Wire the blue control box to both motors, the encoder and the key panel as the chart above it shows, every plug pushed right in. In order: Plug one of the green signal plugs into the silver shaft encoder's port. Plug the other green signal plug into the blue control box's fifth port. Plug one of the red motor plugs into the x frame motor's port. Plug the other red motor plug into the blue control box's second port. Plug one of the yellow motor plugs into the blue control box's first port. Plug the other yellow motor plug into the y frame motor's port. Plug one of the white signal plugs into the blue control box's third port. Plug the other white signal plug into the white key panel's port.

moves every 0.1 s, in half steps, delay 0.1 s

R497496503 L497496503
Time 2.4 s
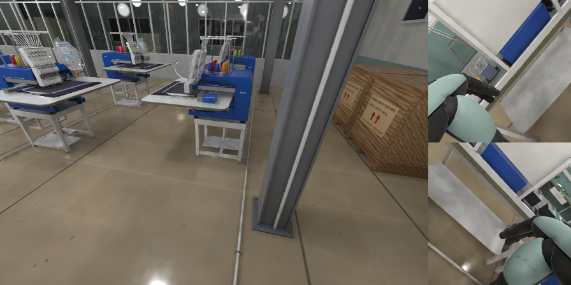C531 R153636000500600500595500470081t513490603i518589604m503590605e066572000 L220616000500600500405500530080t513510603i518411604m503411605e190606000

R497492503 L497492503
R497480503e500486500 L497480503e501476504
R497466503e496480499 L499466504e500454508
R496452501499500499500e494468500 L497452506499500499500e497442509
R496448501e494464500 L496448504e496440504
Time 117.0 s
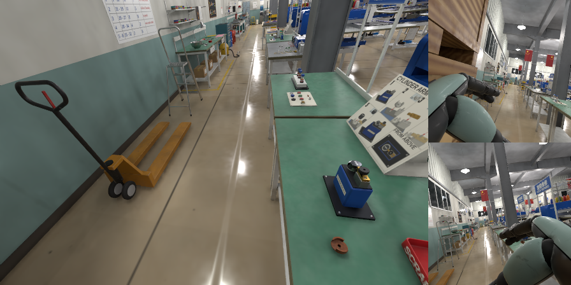C536 R449591081450535579566457561081t513490603i518589604m503590605e441569000 L334591105578535552536544418080t513510603i518411604m503410605e295569000

B525501499
B530501499
B535501500
B539502500
B544502500
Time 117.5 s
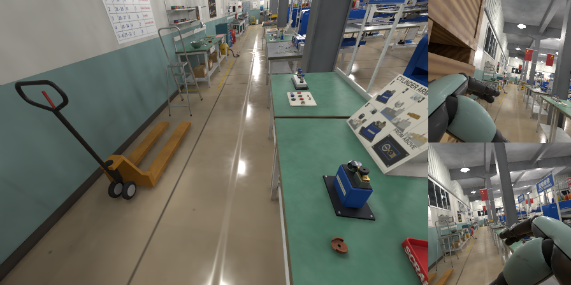C536 R452591096450536579566457561081t513490603i518589604m503590605e444569000 L337592121578535552536543417080t513510603i518411604m503410605e298569012

B548502499
B552502499
B556502500
B559502500
B562502499
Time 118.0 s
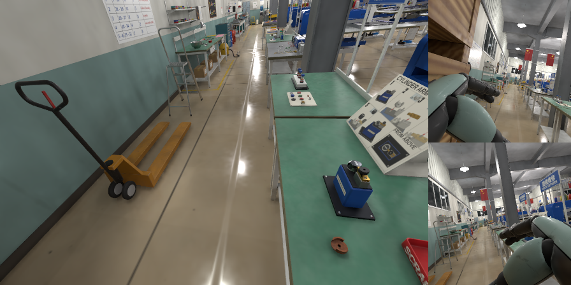C536 R457591123450536579567457561081t513490603i518589604m503590605e449569006 L342591148578535552536543417080t513510603i518411604m503410605e302569038

B565502499
B567503499
B569503499
B571503500
B572503500
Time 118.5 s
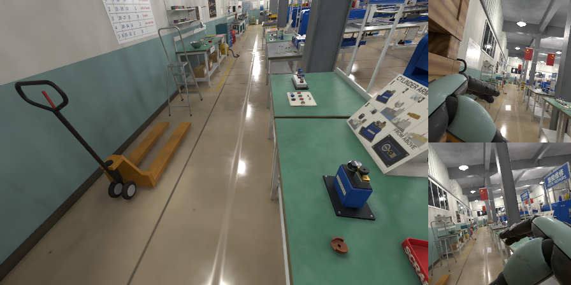C536 R463591158451535579567457561081t513490603i518589604m503590605e455569042 L349591183578535552535543417080t513510603i518411604m503410605e309569074

B573503499
B573502499
B573502499
B574503499
B573503499
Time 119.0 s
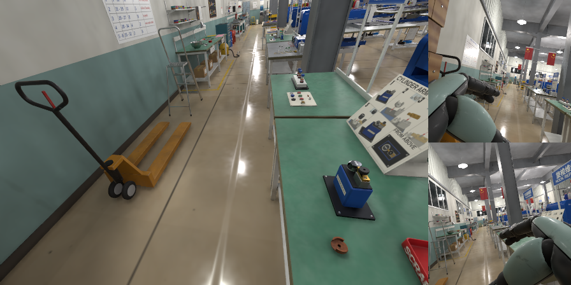C536 R470591197451536579567457561081t513490603i518589604m503590605e462569081 L356592223578535552535543417080t513510603i518411604m503410605e316569113

B572503500
B571503500
B569503499
B566502499
B563502499
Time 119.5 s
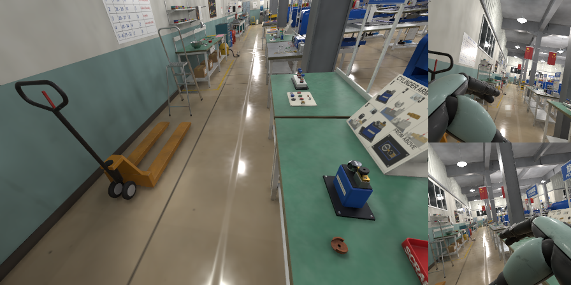C536 R478591236451536580567457561081t513490603i518589604m503590605e468569119 L363592262578535551535543417080t513510603i518411604m503410605e323569152

B561502500
B558502500
B555502499
B551502499
B547502500
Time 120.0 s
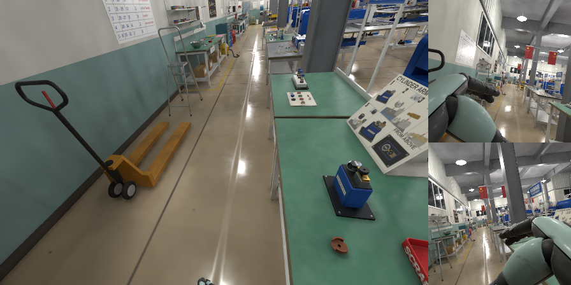C536 R483591266451536580567457560081t513490603i518589604m503590605e474569152 L369592292578535551535543417080t513510603i518411604m503410605e329569185

B543502500
B538502500
B533501499
B528501499
B523501500
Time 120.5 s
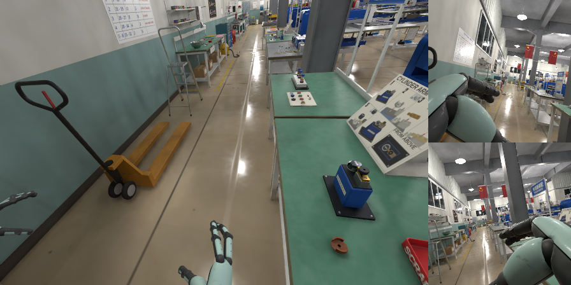C536 R488591289451536580567457560081t513490603i518589604m503590605e478569174 L373592316578535551535543417080t513510603i518411604m503410605e333569207

B519501500
B513500500
B508500500
hold
hold
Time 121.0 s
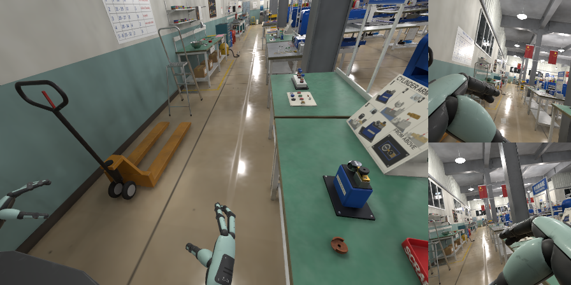C536 R490591300451536580567457560081t513490603i518589604m503590605e480569183 L376592326578535551535543417080t513510603i518411604m503410605e335569216

hold
B501500500
B504500500
B507500500
B511500500
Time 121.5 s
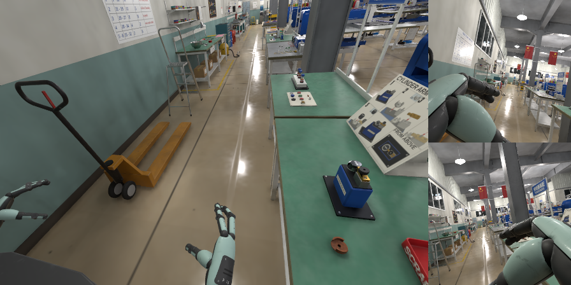C536 R490591300451535580567457560081t513490603i518589604m503590605e480569184 L376591326579535551535543417080t513510603i518411604m503410605e335569217

B515501500
B519501500
B522501501
B525501501
B529501500
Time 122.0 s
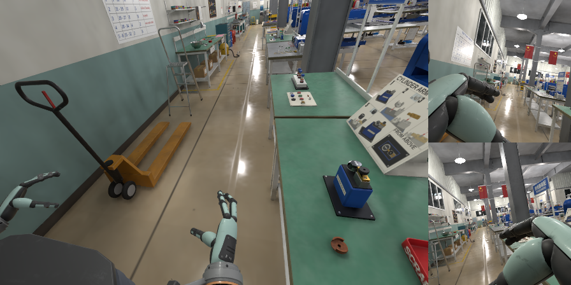C536 R492591309451536580567457560081t513490603i518589604m503590605e482569193 L377591335578535551535543417080t513510603i518411604m503410605e336569226

B533501500
B536501500
B539501501
B542501501
B545501500
